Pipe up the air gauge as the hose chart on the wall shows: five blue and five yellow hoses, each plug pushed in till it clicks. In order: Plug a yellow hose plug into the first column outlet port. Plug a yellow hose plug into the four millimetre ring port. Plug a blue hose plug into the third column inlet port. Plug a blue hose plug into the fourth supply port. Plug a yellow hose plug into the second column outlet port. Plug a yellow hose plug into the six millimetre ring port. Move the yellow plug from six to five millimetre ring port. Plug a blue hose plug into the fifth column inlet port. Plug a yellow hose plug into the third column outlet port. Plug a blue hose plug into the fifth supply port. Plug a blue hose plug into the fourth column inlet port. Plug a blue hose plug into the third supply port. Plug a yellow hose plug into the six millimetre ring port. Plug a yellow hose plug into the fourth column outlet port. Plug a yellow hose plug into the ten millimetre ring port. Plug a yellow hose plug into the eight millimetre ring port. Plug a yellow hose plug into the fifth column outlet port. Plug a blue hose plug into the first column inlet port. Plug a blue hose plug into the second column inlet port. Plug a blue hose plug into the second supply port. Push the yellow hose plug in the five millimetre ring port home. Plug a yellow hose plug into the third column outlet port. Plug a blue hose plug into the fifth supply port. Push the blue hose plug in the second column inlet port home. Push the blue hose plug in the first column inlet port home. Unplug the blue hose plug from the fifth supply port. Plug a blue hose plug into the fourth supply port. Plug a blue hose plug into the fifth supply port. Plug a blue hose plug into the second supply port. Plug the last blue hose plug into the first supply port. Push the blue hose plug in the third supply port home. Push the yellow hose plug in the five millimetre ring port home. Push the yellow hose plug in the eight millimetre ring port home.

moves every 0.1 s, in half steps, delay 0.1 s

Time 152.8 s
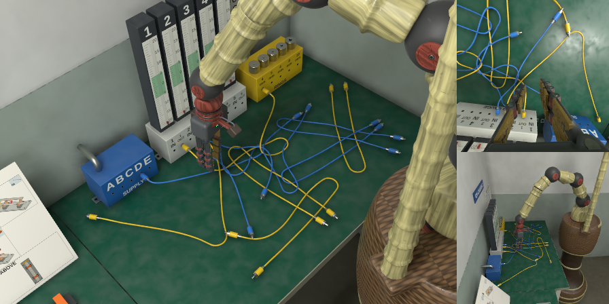C548 R473766486495600504441500419032e530614451

R528496385498484500500
R528500383498484500500
R529504387498484500500
R524516400498488500500
R521530416498492498500
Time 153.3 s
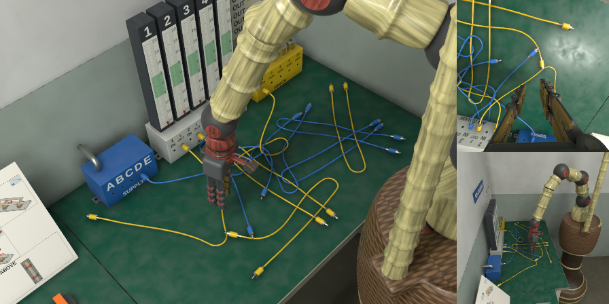C548 R480767455495600503454500411032e531607435

R511538450
R507540479498498500500
R504524497
hold
hold
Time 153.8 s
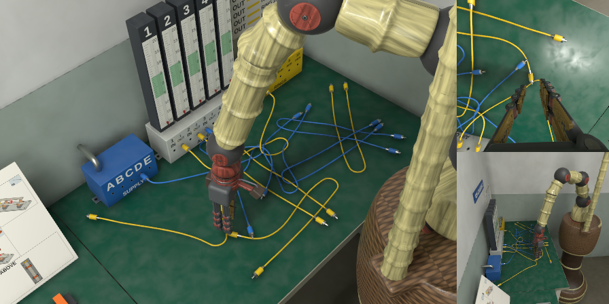C548 R481776446495600502456500410032e526612430

hold
hold
hold
hold
hold
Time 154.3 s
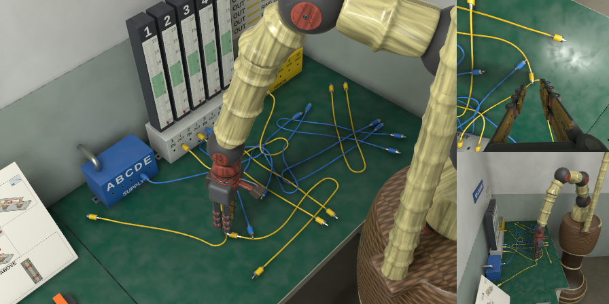C548 R481776446495600502456500410032e526611430

hold
hold
hold
hold
hold
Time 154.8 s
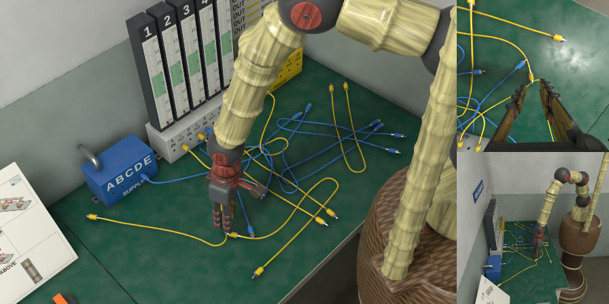C548 R482776446495600502456500410032e526611430

hold
hold
hold
hold
hold
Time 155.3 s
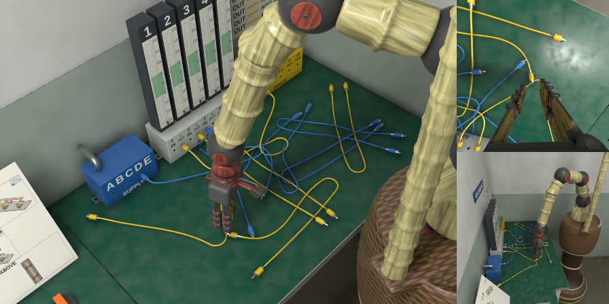C548 R481776446495600502456500410032e526611430

hold
hold
hold
hold
hold
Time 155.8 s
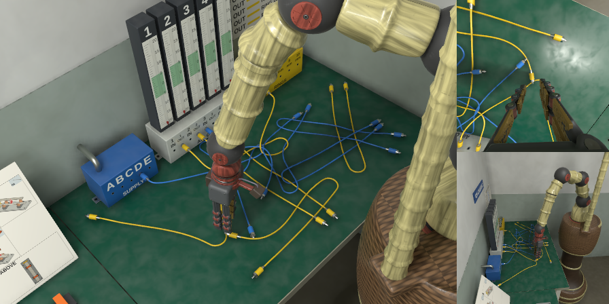C548 R481776446495600502456500410032e526611430

R514514496500494500494
R525534494500488500500
R529548494500486500500
R525552494500486500500
R516544496
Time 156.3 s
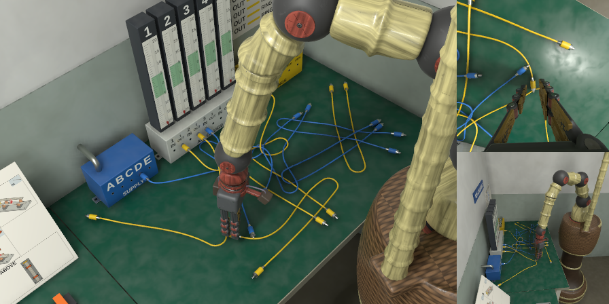C548 R486784445495600501464500407026e524616432

R510534497500496500500
R504516499
hold
hold
R504498497500500502474
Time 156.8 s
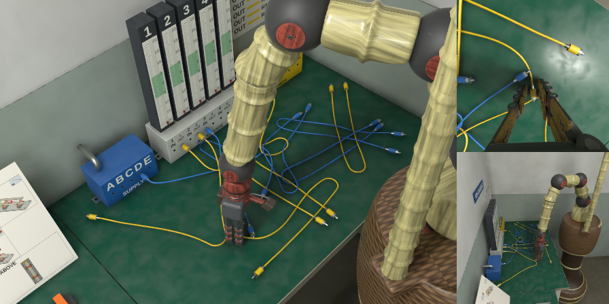C548 R487790445495600501467499406026e521622433

hold
hold
hold
hold
R502498500
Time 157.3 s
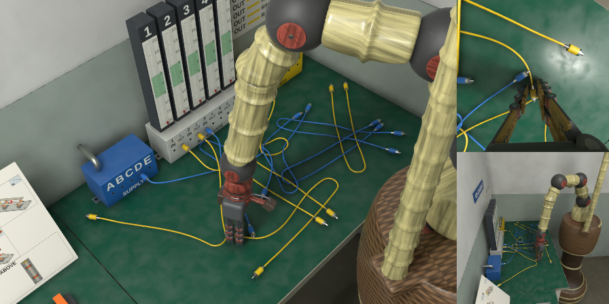C548 R487791445495600501467499406018e521622433

Re480504503
hold
hold
hold
hold
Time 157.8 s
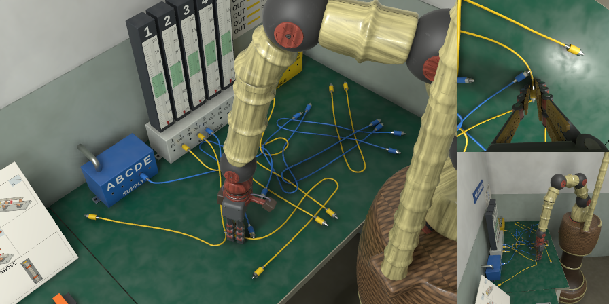C548 R487791445495600501467499406012e521622433

hold
hold
R505472505
R508444513
R512414529500504500500
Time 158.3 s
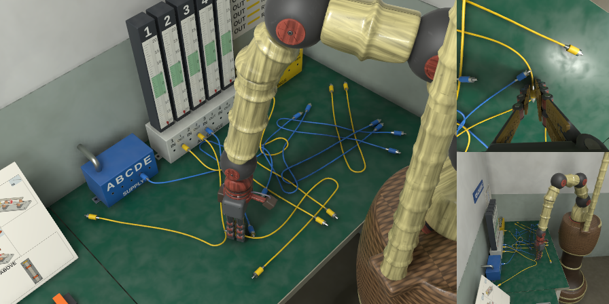C548 R487787446494600501467499406012e522620433

R520404544500506498500
R528416571500506498500
R538442596502508498500
R542470611502510498500
R544488615502512498500
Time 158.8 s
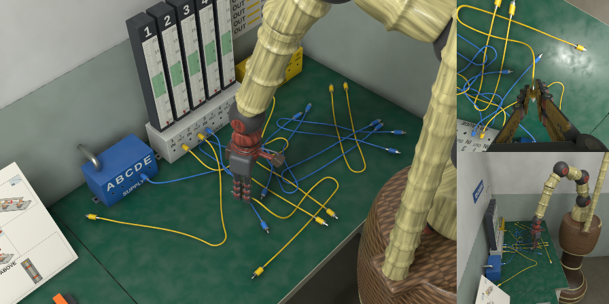C548 R494768464494600501462499408012e536604439

R546498615502512498500
R546498615502512500500
R548496614502512500500
R548496614502512498500
R547498617502514498500
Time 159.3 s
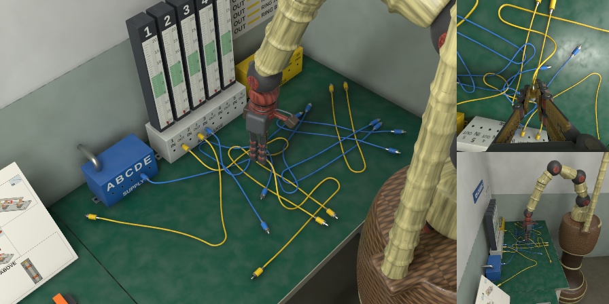C548 R506767495495600501452498412012e545606457

R547500617502514498500
R548498614502514500500
R548498614502514500500
R546496615502512498500
R546498615502512498500
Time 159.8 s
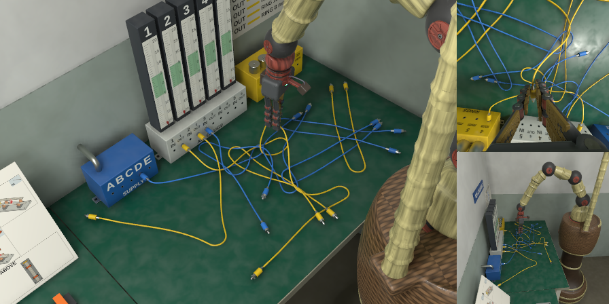C548 R518767526496600501441498419012e554611473

R544498615504514499500
R546498615504512499500
R546496615502512500500
R546498615502510500500
R542506613502510500500
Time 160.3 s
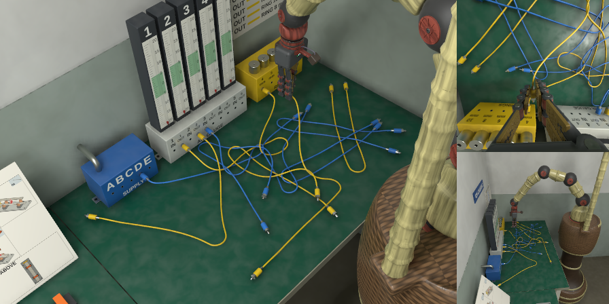C548 R530767557496600502432499426012e562621488

R536518610502510500500
R519538590502508500500
R503554566
R493552539504502499500
R490538518
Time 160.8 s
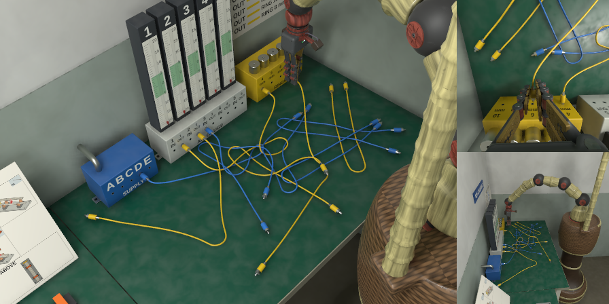C548 R536777582497600501428499431012e566640501

R492516503
hold
hold
hold
R502500500
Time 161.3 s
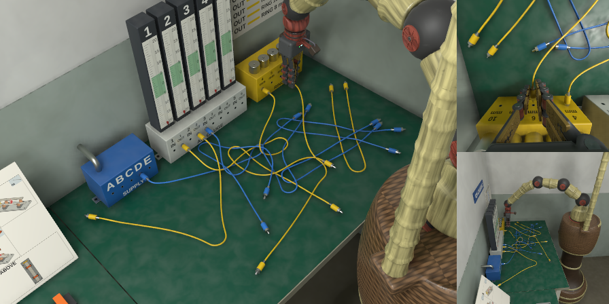C548 R534781583497600503428500431012e565645503

hold
hold
hold
hold
hold
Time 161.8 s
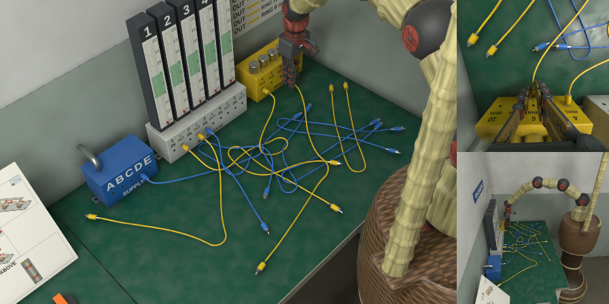C548 R534781583497600503428500431012e565646503

hold
hold
hold
hold
hold
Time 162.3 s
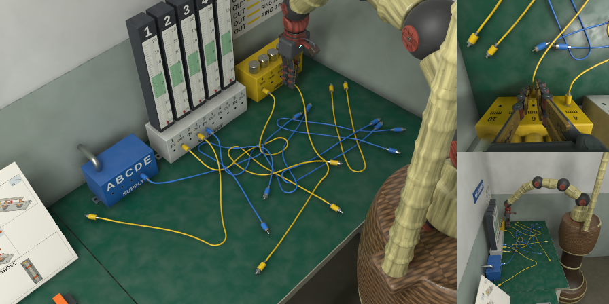C548 R534781583497600503428500431012e565646503

hold
R498494502
R495494507
R491494509
R491496509
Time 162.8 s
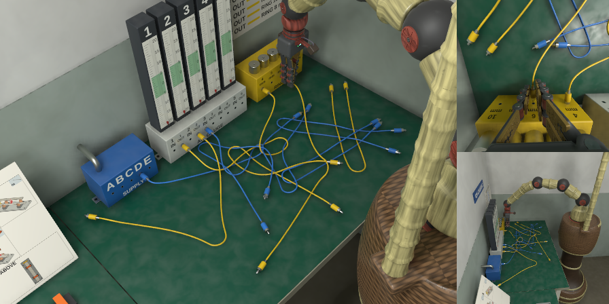C548 R533781584497600503428500431012e564646503

R491494511500500500500
R490492514
R486492516
R485490520
R484492518
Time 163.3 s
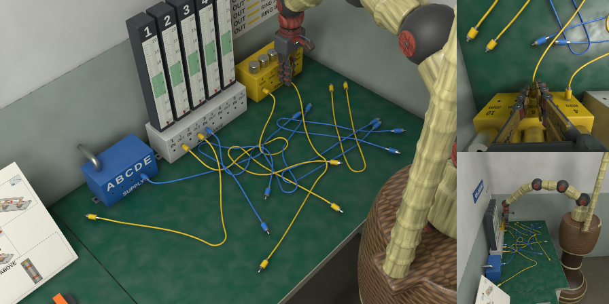C548 R532781586498600501428499431012e563651504

R490492514
R499492504
R506494497
R505494495
R505494495
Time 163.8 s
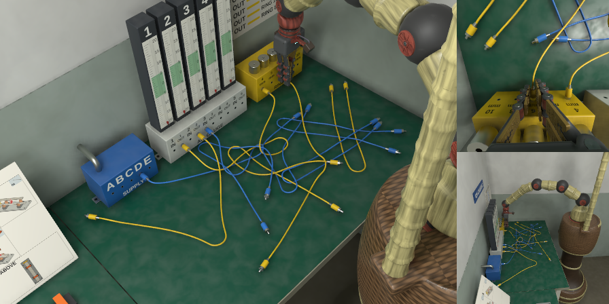C548 R531781586497600502428500431012e563651504

hold
hold
hold
hold
hold
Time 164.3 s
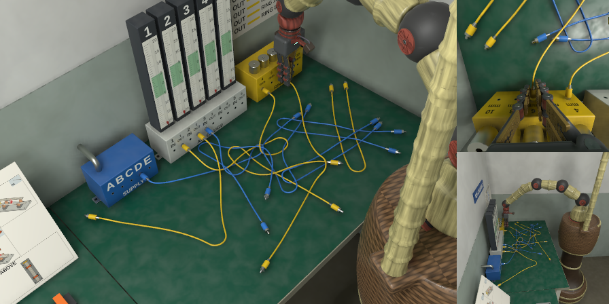C548 R531781586497600503428500431012e563649504

hold
R505494495500500500510
R505494495500500500506
hold
hold
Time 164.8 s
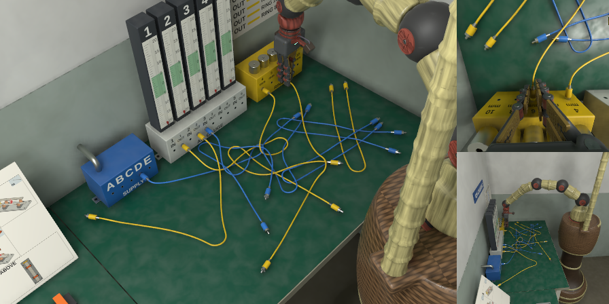C548 R531781586497600503428500431015e563649504

hold
hold
hold
hold
hold
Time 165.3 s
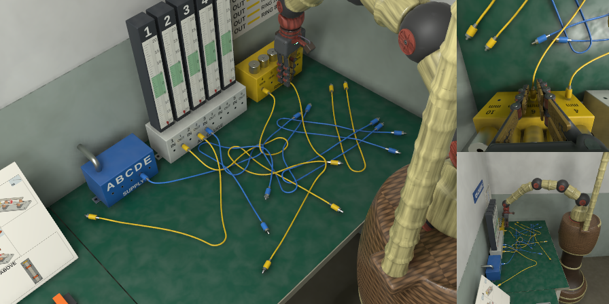C548 R531781586497600503428500431018e563649504

hold
hold
hold
hold
hold
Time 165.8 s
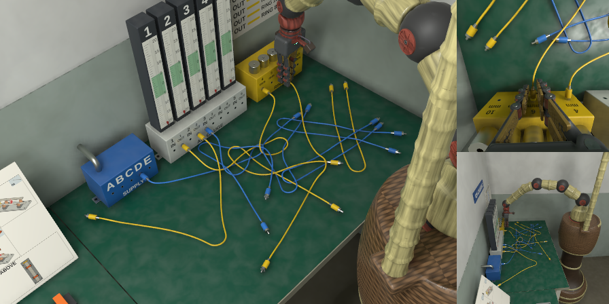C548 R531781586497600503428500431018e563649504

hold
hold
hold
hold
hold
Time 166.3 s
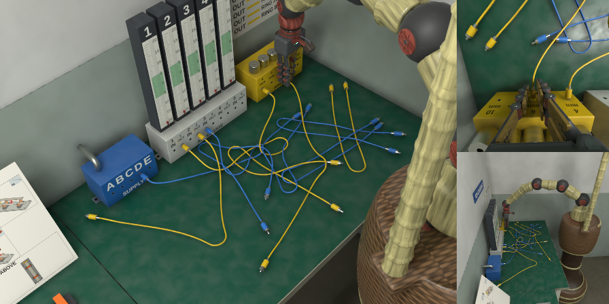C548 R531781586497600503428500431018e563649504

hold
hold
hold
hold
hold
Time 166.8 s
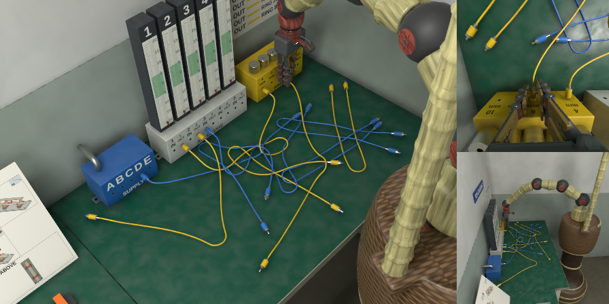C548 R531781586497600503428500431018e563649504

hold
hold
hold
hold
hold
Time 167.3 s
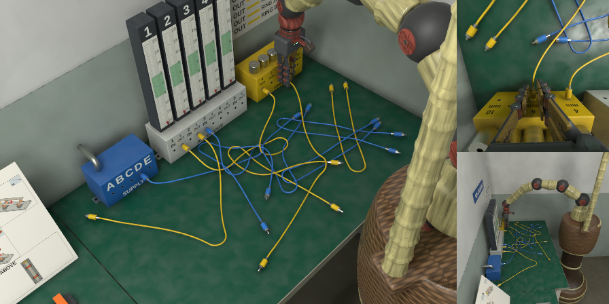C548 R531781586497600503428500431018e563649504

hold
hold
hold
hold
hold
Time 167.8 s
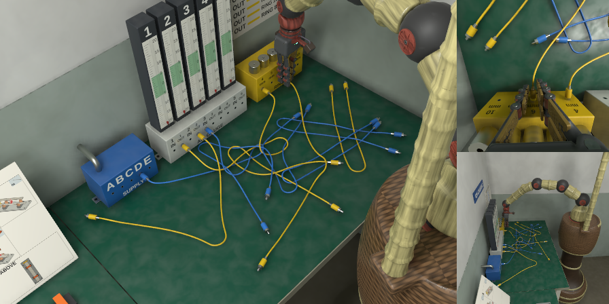C548 R531781586497600503428500431018e563649504

hold
hold
hold
hold
hold
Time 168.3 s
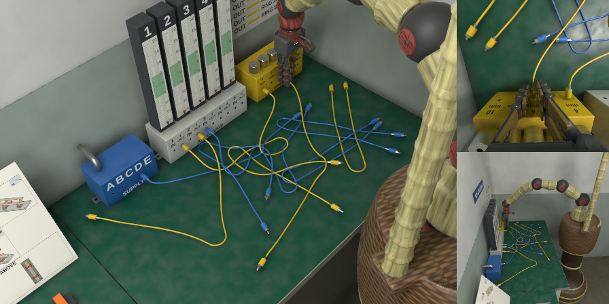C548 R531781586497600503428500431018e563649504

hold
hold
hold
hold
hold
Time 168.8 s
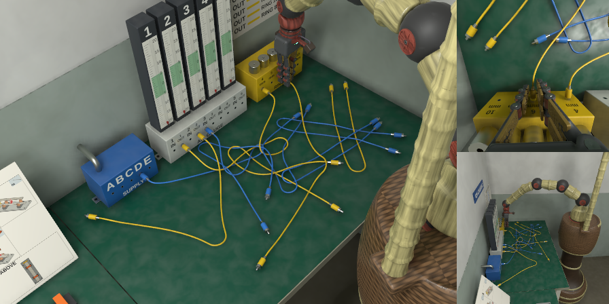C548 R531781586497600503428500431018e563649504

hold
hold
hold
hold
hold
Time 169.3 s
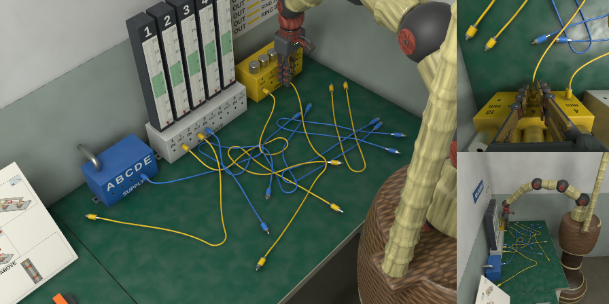C548 R531781586497600503428500431018e563649504

hold
hold
hold
hold
hold
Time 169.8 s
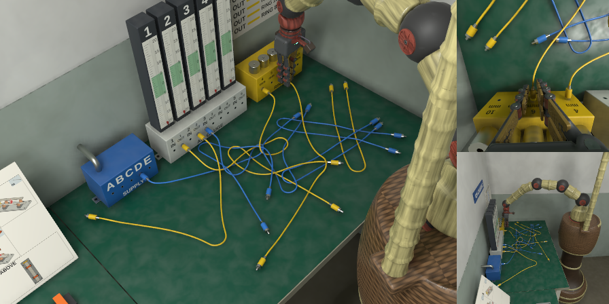C548 R531781586497600503428500431018e563649504

hold
hold
hold
hold
hold
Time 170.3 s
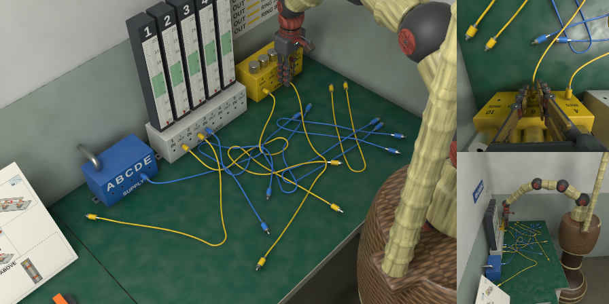C548 R531781586497600503428500431018e563649504

hold
hold
hold
hold
hold
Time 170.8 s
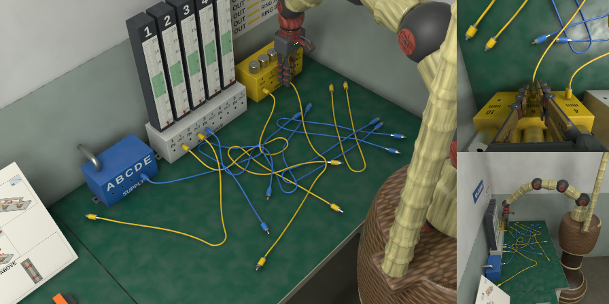C548 R531781586497600503428500431018e563649504

hold
hold
hold
hold
hold
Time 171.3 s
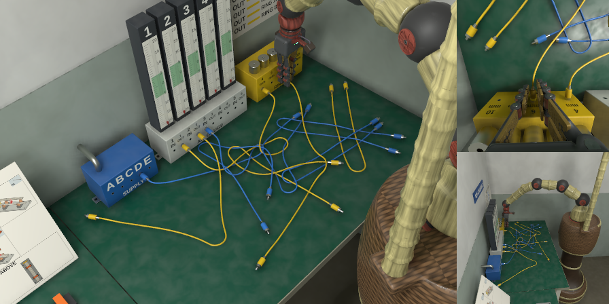C548 R531781586497600503428500431018e563649504

hold
hold
hold
hold
hold
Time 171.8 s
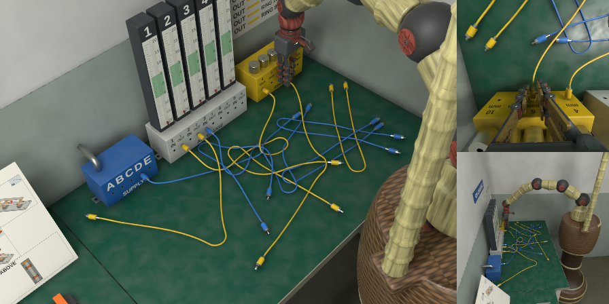C548 R531781586497600503428500431018e563649504

hold
hold
hold
hold
hold
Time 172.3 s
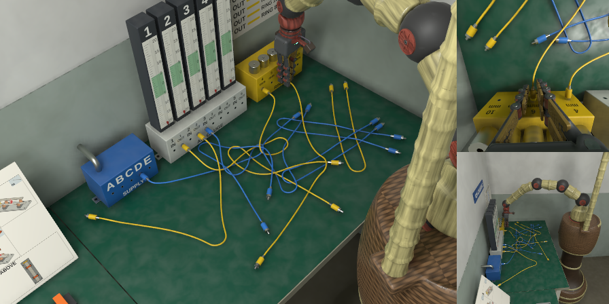C548 R531781586497600503428500431018e563649504

hold
hold
hold
hold
hold
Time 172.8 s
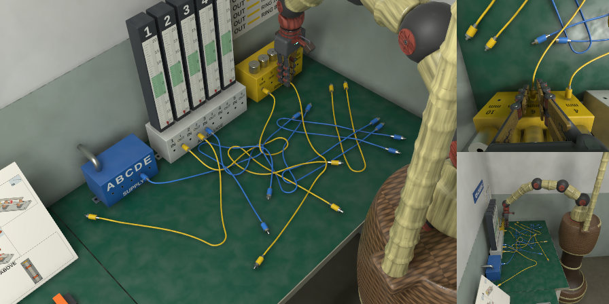C548 R531781586497600503428500431018e563649504

hold
hold
hold
hold
hold
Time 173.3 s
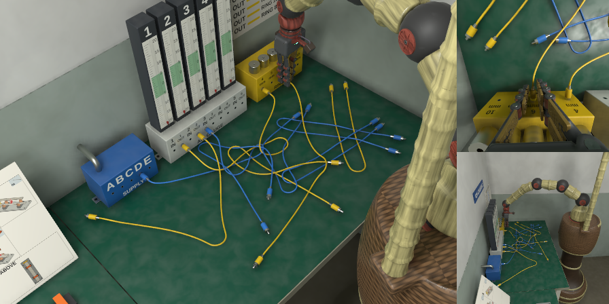C548 R531781586497600503428500431018e563649504

hold
hold
hold
hold
hold
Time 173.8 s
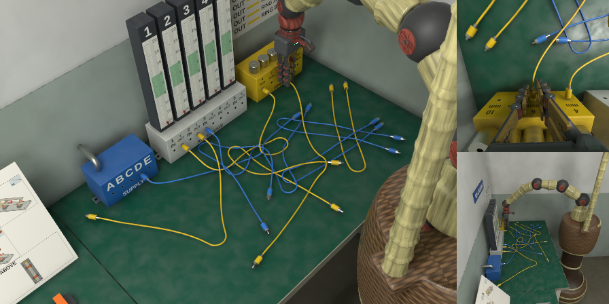C548 R531781586497600503428500431018e563649504

hold
hold
hold
hold
hold
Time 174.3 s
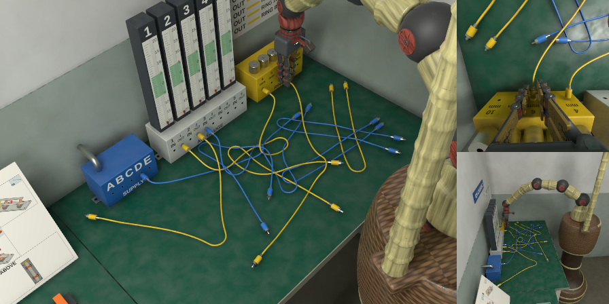C548 R531781586497600503428500431018e563649504

hold
hold
hold
hold
hold
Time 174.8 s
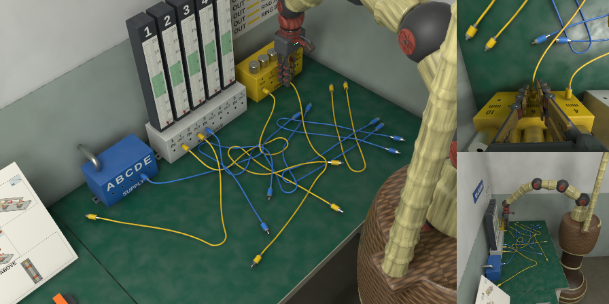C548 R531781586497600503428500431018e563649504

hold
hold
hold
hold
hold
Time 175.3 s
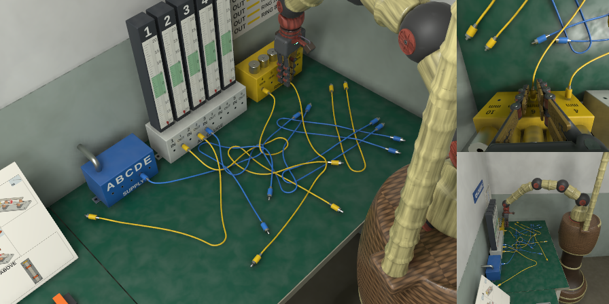C548 R531781586497600503428500431018e563649504

hold
hold
hold
hold
hold
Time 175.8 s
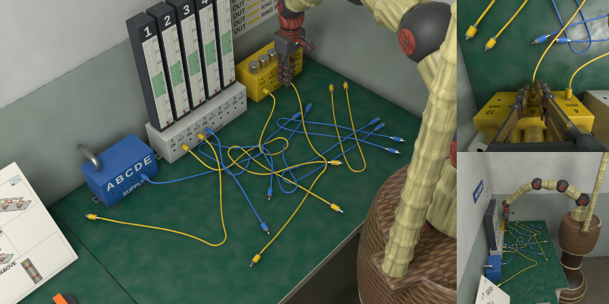C548 R531781586497600503428500431018e563649504

hold
hold
hold
hold
hold
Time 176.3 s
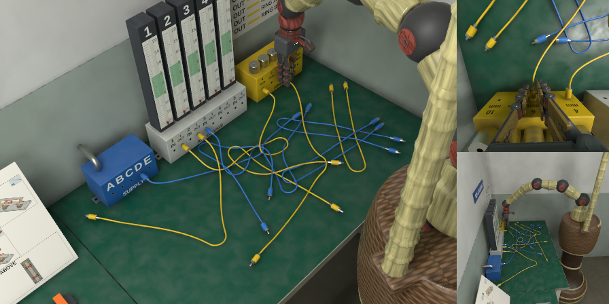C548 R531781586497600503428500431018e563649504

hold
hold
hold
hold
hold
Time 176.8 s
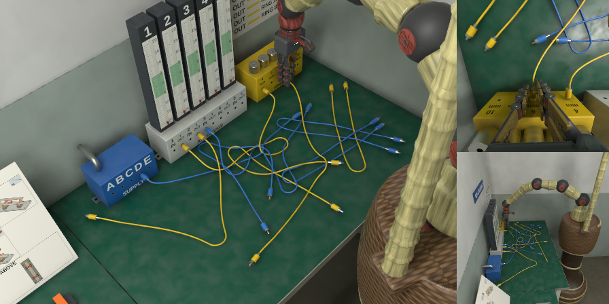C548 R531781586497600503428500431018e563649504

hold
hold
R502496498500500500482
hold
hold
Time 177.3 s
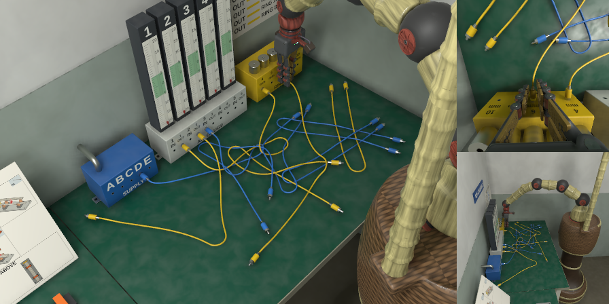C548 R531781586497600503428500431018e563649504

hold
hold
hold
hold
hold
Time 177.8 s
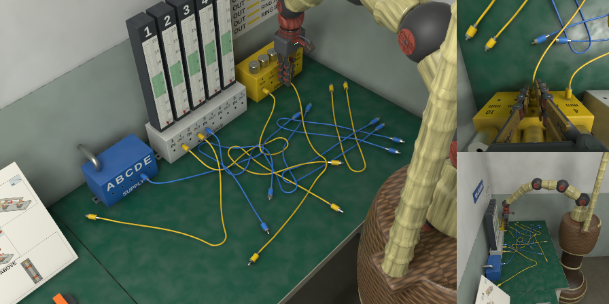C548 R531781586497600503428500431013e563649504

hold
hold
hold
R505496495
R509496493
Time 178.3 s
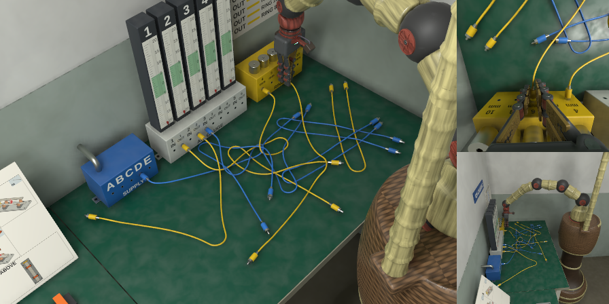C548 R531781586497600503428500431012e563649504

R511496490
R512496488
R516498484
R518498483
R518496483
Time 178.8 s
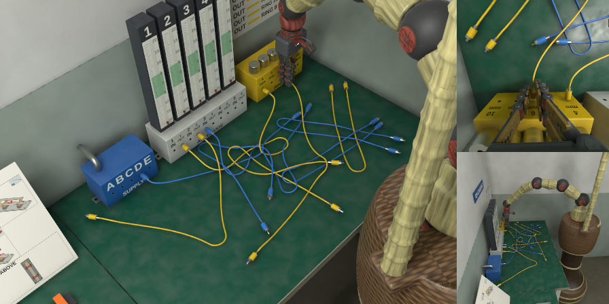C548 R533781585497600503428500431012e564647503

R511496490
R507498493
R505498493
R505496495
hold
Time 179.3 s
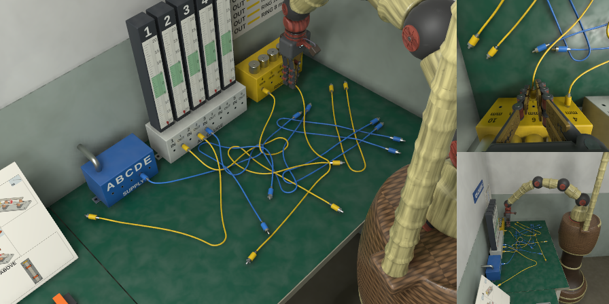C548 R535781582497600503428500431012e565645503

hold
hold
hold
hold
hold
